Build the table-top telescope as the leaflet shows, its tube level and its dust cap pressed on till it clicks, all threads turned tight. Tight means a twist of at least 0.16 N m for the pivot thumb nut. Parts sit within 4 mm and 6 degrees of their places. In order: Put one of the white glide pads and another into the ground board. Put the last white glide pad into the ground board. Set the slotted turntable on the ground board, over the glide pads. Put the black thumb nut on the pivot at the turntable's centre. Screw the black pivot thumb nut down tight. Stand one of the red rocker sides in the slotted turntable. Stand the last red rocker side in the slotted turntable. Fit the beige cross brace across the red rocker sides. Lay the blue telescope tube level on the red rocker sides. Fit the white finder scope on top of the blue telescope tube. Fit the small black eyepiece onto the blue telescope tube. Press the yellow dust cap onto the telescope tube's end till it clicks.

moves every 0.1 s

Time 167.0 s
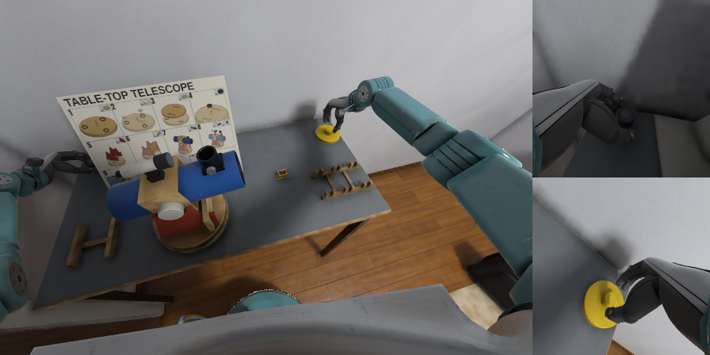C556 R561624393500600500473500596047t515516624i523578625m507578625e587567301 L352628348550571550571500429045t515483624i524423625m506423625e391585252

Lt500496500i500505500m500505500
Lt500496500i500505500m500505500
Lt500497500i500505500m500505500
Lt500496500i500505500m500505500
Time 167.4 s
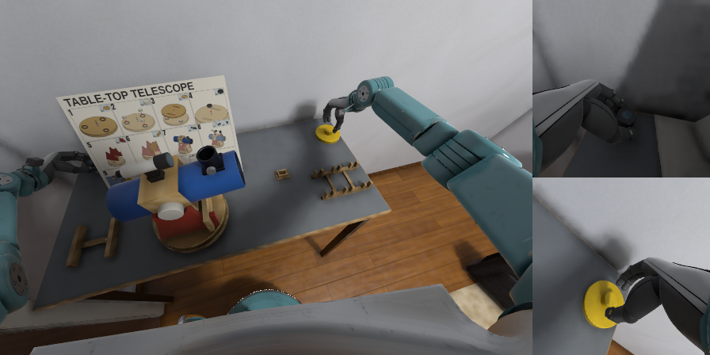C556 R561624393500600500473500596047t515516624i523578625m507578625e587567301 L352628348550571550571500429035t515479624i524429626m506429625e391585252

Lt500501500i500501500m500501500
Lt500495499i500502499m500501499
Lt501490498i499504499m500503498
Lt501486497i499505499m500505498
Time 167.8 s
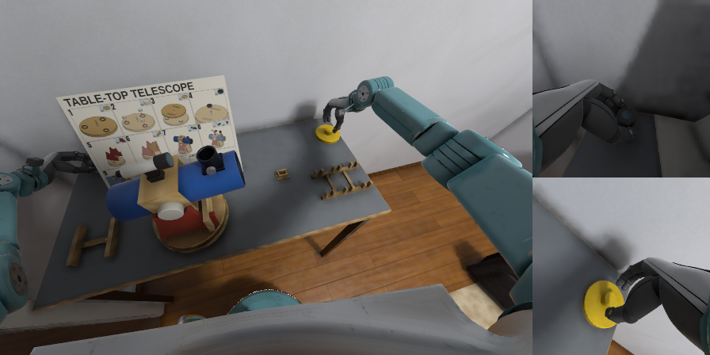C556 R561624393500600500473500596047t515516624i523578625m507578625e587567301 L352628348550571550571500429033t515478624i524430625m506429625e391585252

hold
L500496500i500507499m500506499
L500490500
L500480499494503501500
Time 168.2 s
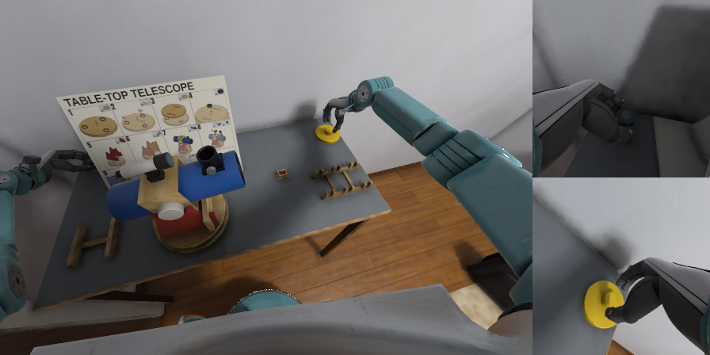C556 R561624393500600500473500596047t515516624i523578625m507578625e587567301 L352626348550571550571500429032t515477624i524430626m507429625e390585251

L501471497485508503500
L503463494479513504500
L507459489477516503500
L512455484479518500500
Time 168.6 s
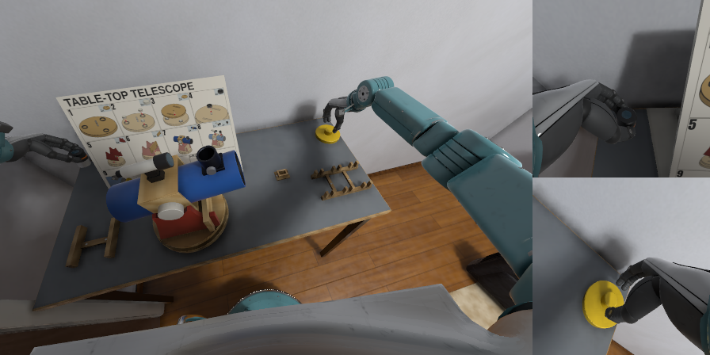C556 R561624393500600500473500596047t515516624i523578625m507578625e587567301 L355610343553584515556479420032t515477624i524430626m507430625e384573256

L520452480483520497500
L528452480490521493500
L536454481498521489500
L542458483506521487500
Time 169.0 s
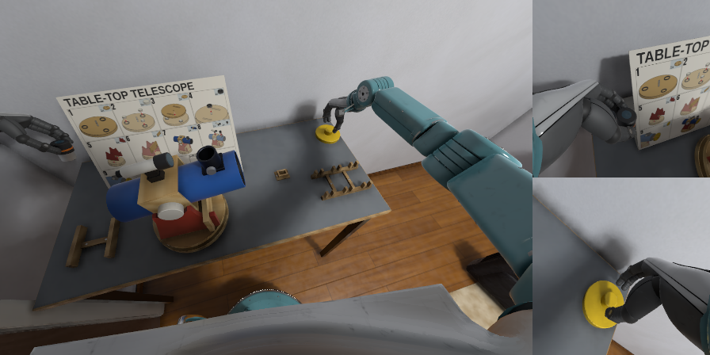C556 R561624393500600500473500596047t515516624i523578625m507578625e587567301 L368590334562578489527466410032t515477624i524430626m507430625e381564259

L547463486512520486500
L550467490517519485500
L553471493520518486500
L556473495522518487500
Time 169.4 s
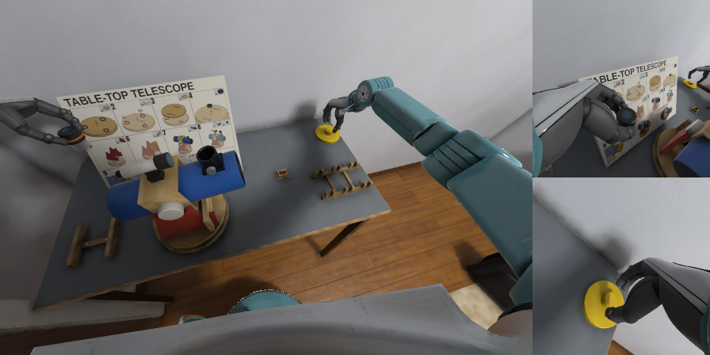C556 R561624393500600500473500596047t515516624i523578625m507578625e587567301 L387577330571570489500484401032t515477624i524430626m507430625e383572255

L557475496522517488500
L559477497521516490500
L560479497519515493500
L560480496516515495500
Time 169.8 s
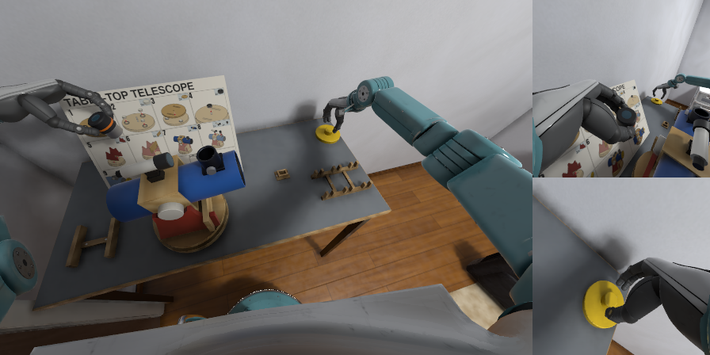C556 R561624393500600500473500596047t515516624i523578625m507578625e587567301 L416566328577563491473519406032t515477624i524430626m507430625e392583257

L561482495513514497500
L561484493510513498500
L561486489506512500500
L560488485500511501500
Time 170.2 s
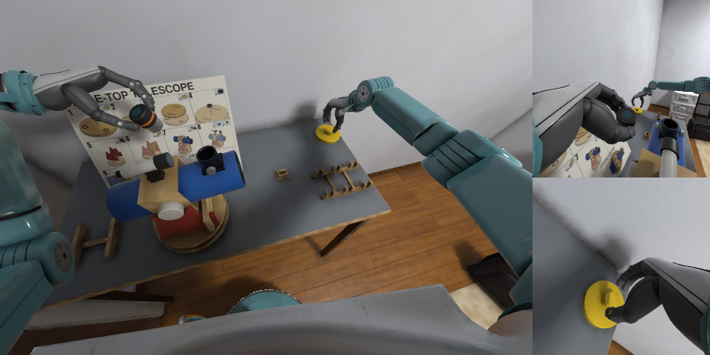C556 R561624393500600500473500596047t515516624i523578625m507578625e587567301 L442559324575564484456530415032t515477624i524430626m507430625e401587262

L559491481495510503500
L554496479492508504500
L546501477489507504500
L532506480488505503500
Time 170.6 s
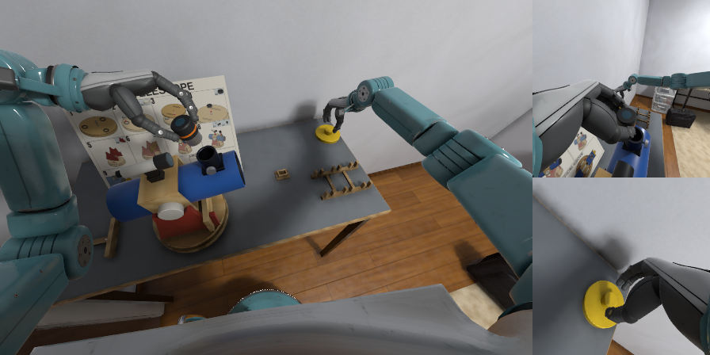C556 R561624393500600500473500596047t515516624i523578625m507578625e587567301 L464559314568565467445516418032t515477624i524430626m507430625e408588266

L517509487492503502500
L507508494496501501500
hold
hold
hold
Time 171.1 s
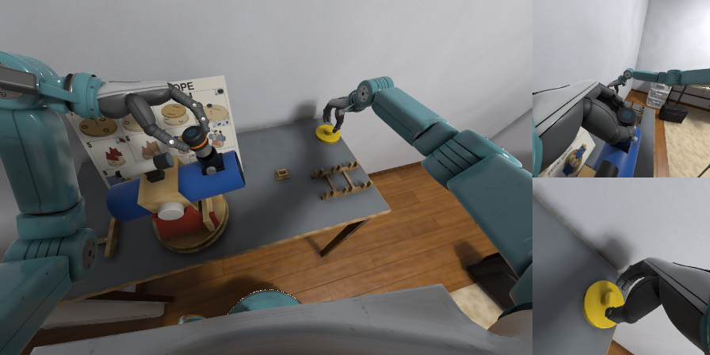C556 R561624393500600500473500596047t515516624i523578625m507578625e587567301 L467561311567564462443511418032t515477624i524430626m507430625e409589266

L501504502500500502500
L502508503500500505500
L502509502
L501508501
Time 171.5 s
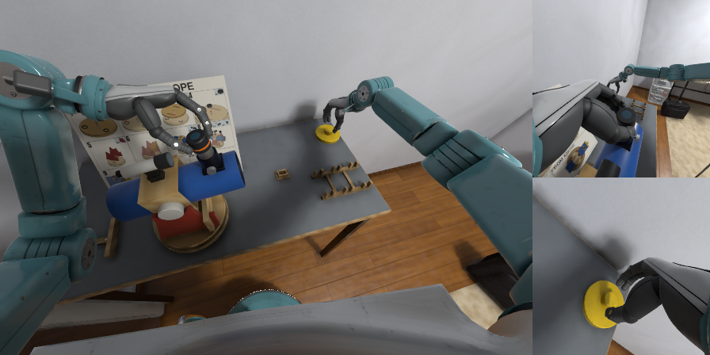C556 R561624393500600500473500596047t515516624i523578625m507578625e587567301 L468564312564567462443508418032t515477624i524430626m507430625e409589266

L501508500
R500500500 L501509500e504506496
L501508500
L502508501500500501500
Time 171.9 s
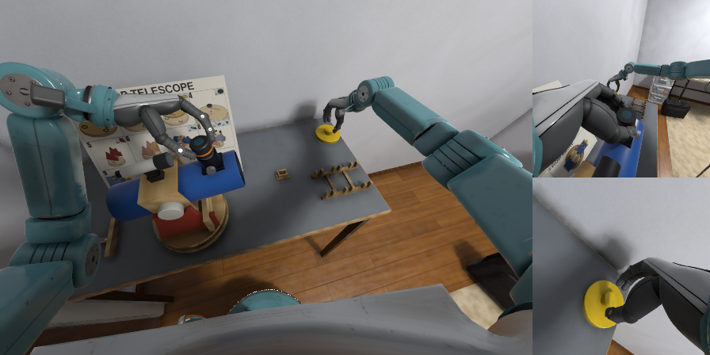C556 R561624393500600500473500596047t515516624i523578625m507578625e587567301 L468568312564567462443508418032t515477624i524430626m507430625e410591264

L503506501500500502500
L503505501500500503500
L504505501499500504500t502488498i498507498m500507498
L504505501499500505500
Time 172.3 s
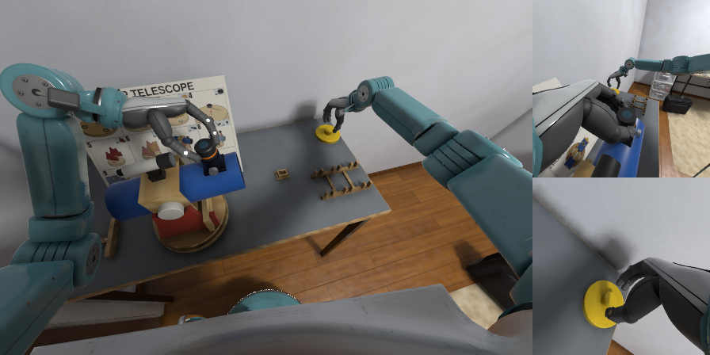C556 R561624393500600500473500596047t515516624i523578625m507578625e587567301 L470570313561570461443504418032t516477624i524430625m507430625e410591265

L504505501499500504500
L504505501499500504500
L503505501499500504500
L502504501499500503500
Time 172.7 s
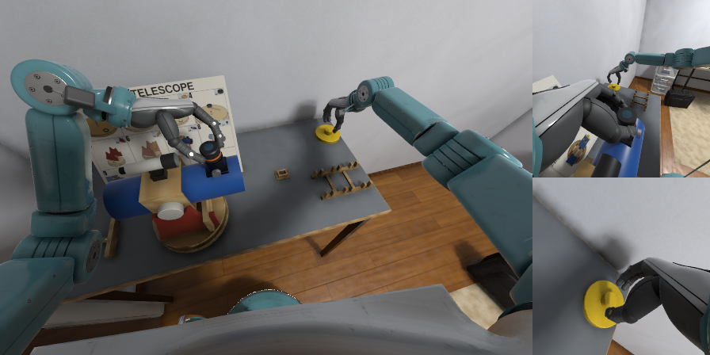C556 R561624393500600500473500596047t515516624i523578625m507578625e587567301 L471572313556573460442500418032t517477624i524430625m507430625e411590266

L502504501499500502500
L501503500499500502500
L500502500
L500502500t499488498m499506498
hold
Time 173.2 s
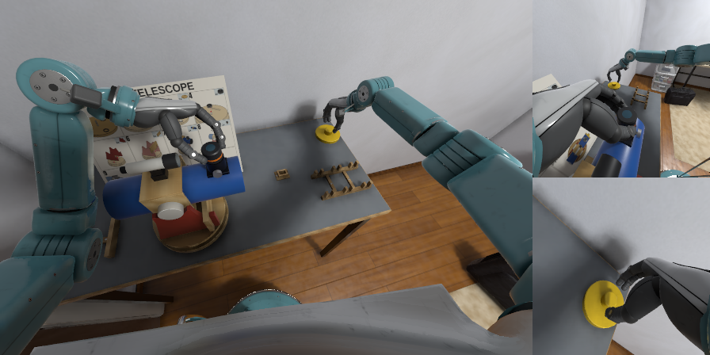C556 R561624393500600500473500596047t515516624i523578625m507578625e587567301 L472573313555573460442498418032t517477624i523430625m506430625e411589267

hold
Lt499494499i500503499m500503499
Lt501500500i501500500m501500500
Lt500501500i500499500m500499500
Lt500501500i499498500m500498500
Lt500502500i499498500m500498500
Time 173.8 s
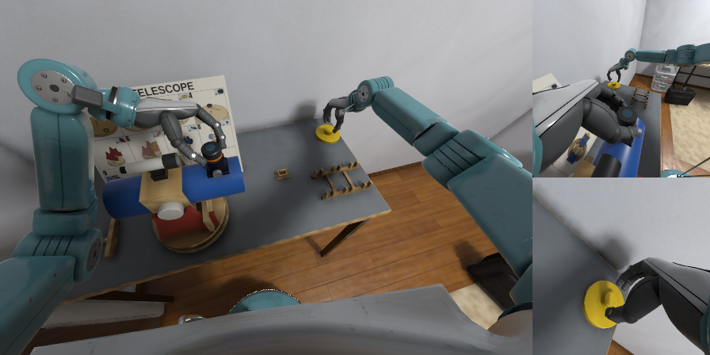C556 R561624393500600500473500596047t515516624i523578625m507578625e587567301 L472573313555573460442498418036t517480625i523428625m507428625e411589267

L500499500t500503500i500497500m500497500
L500493500t499507500i500493500m500492500
L499485500501500500500t498505500m500493500e493490506
L492477498503500498500i500496500m500496500e484485505
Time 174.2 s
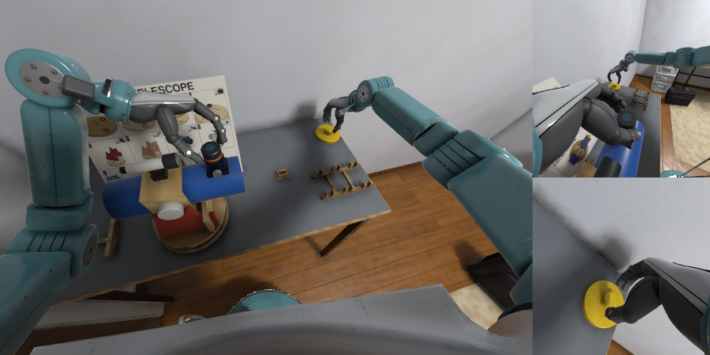C556 R561624393500600500473500596047t515516624i523578625m507578625e587567301 L471570313555574460442498418048t516485625i523422625m507422625e410587268

L482472495505499496500
L463476492507496494500
L447485491507492491500
L441495491504485489500
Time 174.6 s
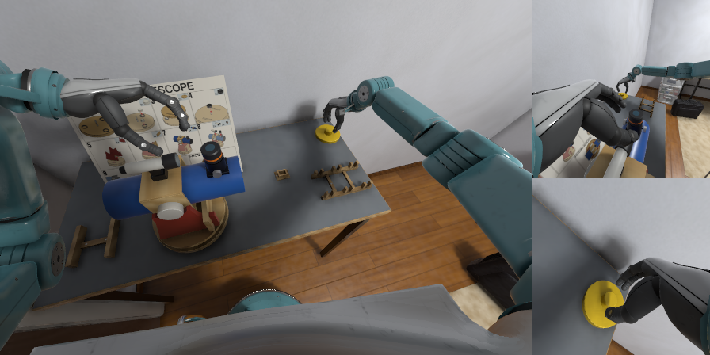C556 R561624393500600500473500596047t515516624i523578625m507578625e587567301 L457560311563572471448511415050t516486625i523421625m507421625e399586262

L443501491500479487500e483519451
L449505492496475487500e493521451
L455506492495474487500e499520454
L460507491494474487500e505519457
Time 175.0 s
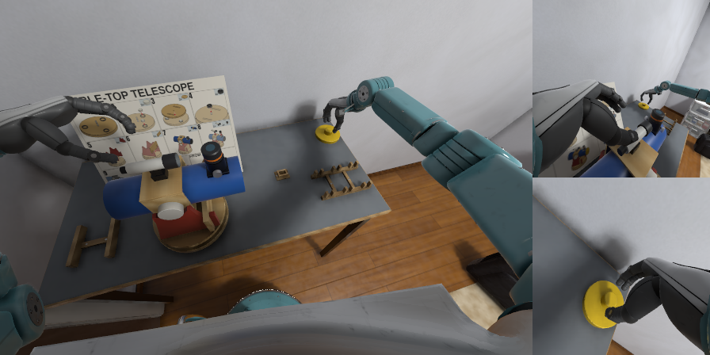C556 R561624393500600500473500596047t515516624i523578625m507578625e587567301 L435561308582557495483516403050t516486625i523421625m507421625e395594242

L463509490493474486500e511519460
L465512488493474486500e517519461
L466517486493475486500
L467526485493476485500
